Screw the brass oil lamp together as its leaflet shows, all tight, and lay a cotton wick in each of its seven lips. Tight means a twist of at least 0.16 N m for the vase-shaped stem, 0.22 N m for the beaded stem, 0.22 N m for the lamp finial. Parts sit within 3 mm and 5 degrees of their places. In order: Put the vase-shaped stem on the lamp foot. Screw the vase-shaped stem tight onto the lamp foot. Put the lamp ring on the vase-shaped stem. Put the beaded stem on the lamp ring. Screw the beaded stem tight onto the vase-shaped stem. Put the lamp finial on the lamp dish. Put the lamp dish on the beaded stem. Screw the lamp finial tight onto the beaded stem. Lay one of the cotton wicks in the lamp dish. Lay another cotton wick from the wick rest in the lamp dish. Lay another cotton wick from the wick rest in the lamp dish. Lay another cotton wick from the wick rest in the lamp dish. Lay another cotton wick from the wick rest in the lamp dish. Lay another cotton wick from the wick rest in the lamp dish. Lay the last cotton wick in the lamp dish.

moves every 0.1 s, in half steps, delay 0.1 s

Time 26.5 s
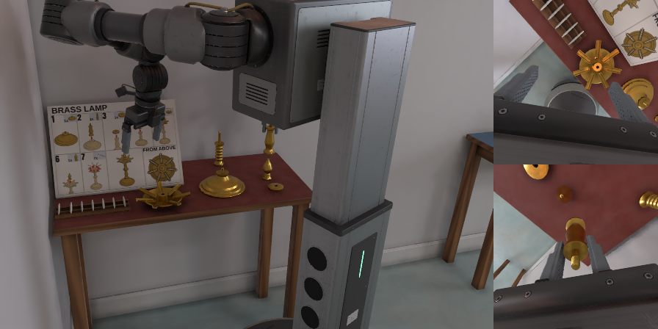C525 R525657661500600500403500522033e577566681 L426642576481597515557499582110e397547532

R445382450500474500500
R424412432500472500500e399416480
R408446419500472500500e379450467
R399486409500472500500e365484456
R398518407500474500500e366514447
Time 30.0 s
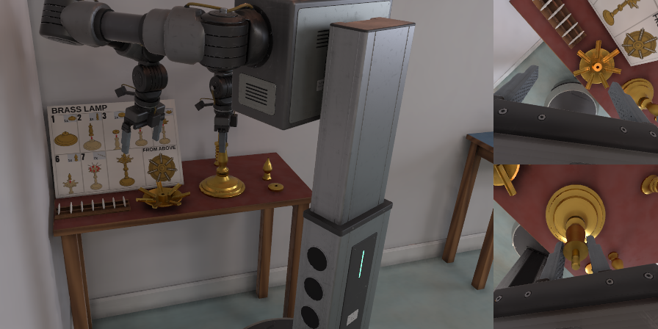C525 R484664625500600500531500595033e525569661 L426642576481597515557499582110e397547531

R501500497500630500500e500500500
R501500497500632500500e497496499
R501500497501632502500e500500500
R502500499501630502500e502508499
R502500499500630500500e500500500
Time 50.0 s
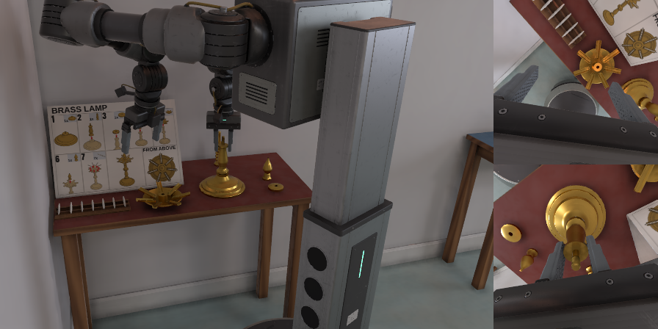C525 R484664625500600500400500496033e518554657 L426642576481597515557499582110e397548531

R500500500500550500500
R500500500500596500500
R500500500500624500500
R503500501500630500500
R502500499500632500500
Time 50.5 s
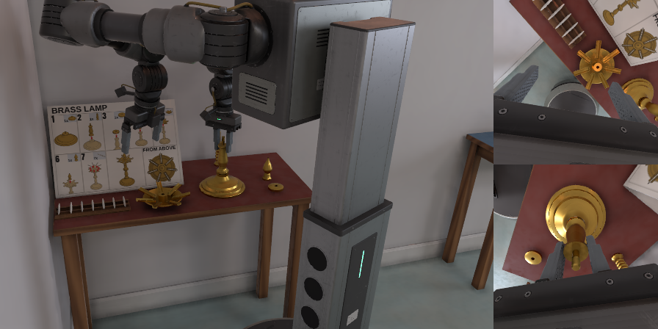C525 R484664625500600500418500557033e520558658 L426642576481597515557499582110e397548531

R502500499500630500500
R502500499500630500500
R502500499501630502500
R504500499501630502500
R504500499500630500500e512526504
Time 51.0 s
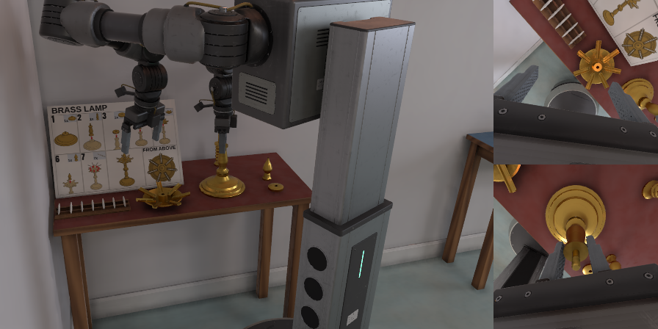C525 R484664625500600500515500599033e524567660 L426642576481597515557499582110e397548531

R503500497500632500500e503506501
R503500497498630501500
R503500497498628501500e500498500
R503500497498630501500e500500500
R501500497500630500500e497498499
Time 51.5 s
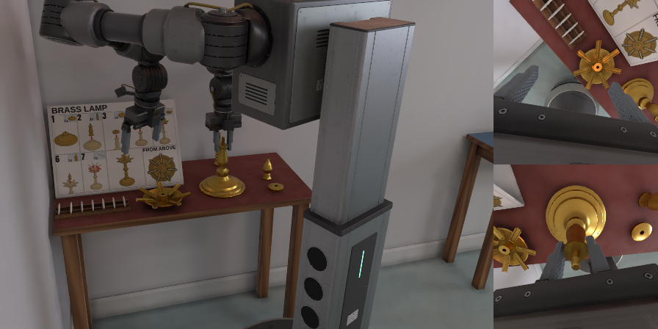C525 R484665625500600500595500530033e526570661 L426642576481597515557499582110e397548531

R501500497500630500500e500502500
R501500496498630501500e500500500
R501500496498630501500e500498500
R501500496501630502500e499504498
R499500498501630502500e500500500
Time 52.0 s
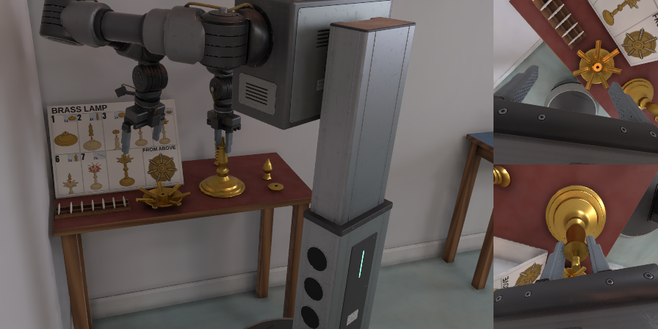C525 R484665625500600500561500420033e526570660 L426642576481597515557499582110e397548531

R499500498501630502500e499506498
R499500496500630500500e497496499
R499500498501632502500e503504501
R499500498501624502500
R499500498500582500500
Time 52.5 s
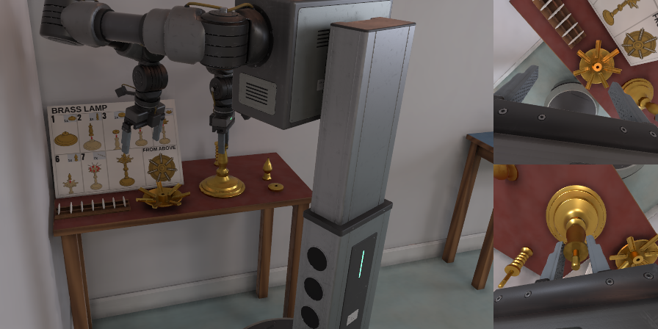C525 R484665625500600500457500410033e526571660 L426642576481597515557499582110e397548531

R500500500500536500500
hold
hold
R500500500500500500513
hold
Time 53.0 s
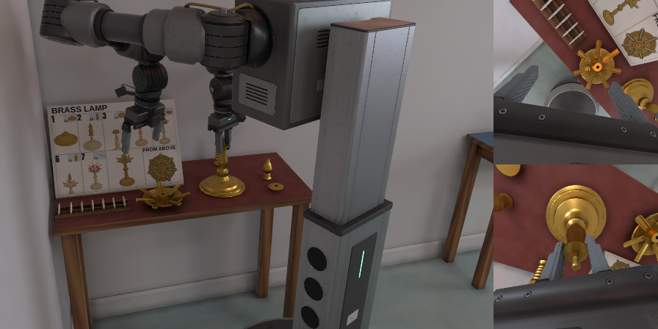C525 R484665625501600500443500418033e527572660 L426642576481597515557499582110e397548531

hold
hold
R500500500500492500500
R500500500500454500500
R500500500500410500500e492474501
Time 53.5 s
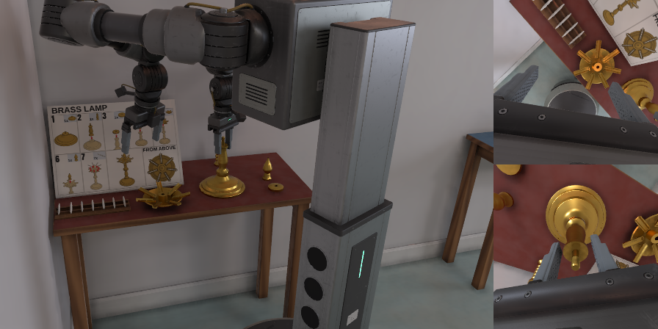C525 R484665625500600500452500412046e526572660 L426642576481597515557499582110e397548531

R500500500500384500500
R500498500500378500500
R502500499500380500500
R500500500500378500500e485472495
R500500500500378500500
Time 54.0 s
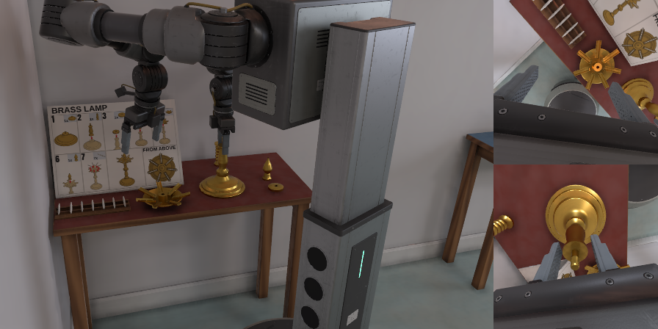C525 R484665625500600500550500413046e523565660 L426642576481597515557499582110e397548531

R500498500500380500500
R500498500500378500500e485468493
R500500500500378500500
R500500500500378500500
R502500499500378500500
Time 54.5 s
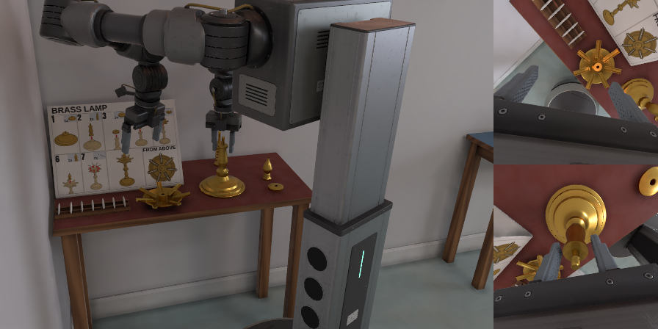C525 R484665625500600500600500498046e520558658 L426642576481597515557499582110e397548531

R500498500500378500500e494488496
R500498500500380500500e497500497
R500500500500380500500e500502500
R502502499500378500500e500500500
R500500500500378500500e500498500
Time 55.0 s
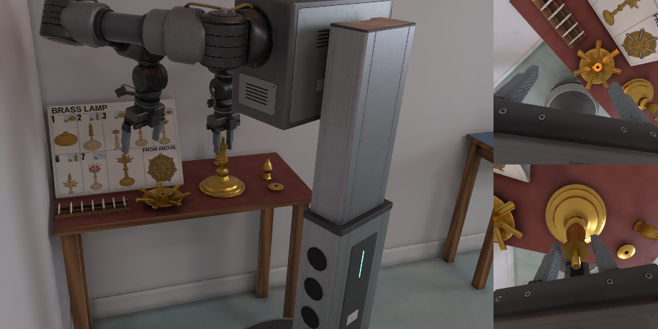C525 R484665625500600500552500585046e519557657 L426642576481597515557499582110e397548531

R500498500500378500500e500500500
R500500500500378500500e500500500
R502500499500378500500e500500500
R500500500500380500500e500498500
R500500500500378500500e500500500
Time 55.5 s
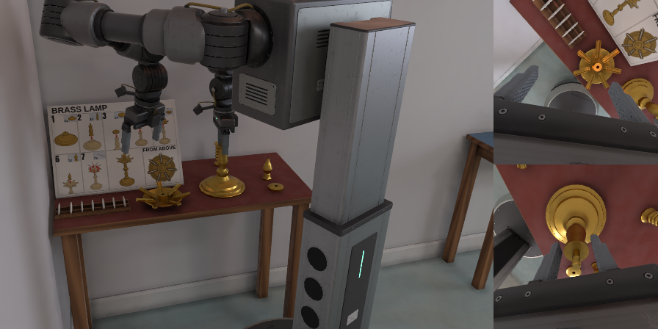C525 R484665625500600500452500588046e519556657 L426642576481597515557499582110e397548531

R500500500500380500500e500498500
R500498500500386500500e500498500
R500500500500424500500
hold
hold
